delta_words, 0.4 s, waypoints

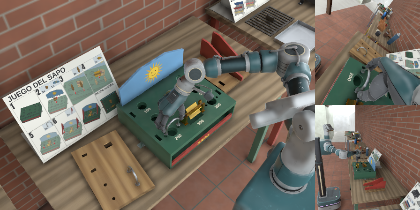R 42 997 746, 1 100 -1, -82 1 -57, 70, tips 16 4 125, 24 90 125, 7 89 125, -10 42 60, -21 40 55. Base. Camera 1152, -1 77 64, 100 1 0

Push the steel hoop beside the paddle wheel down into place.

R right 10 up 39 away 8 tipaway 0 open 1t500499500i499500500m500500501r500498505l500500502 B500500500
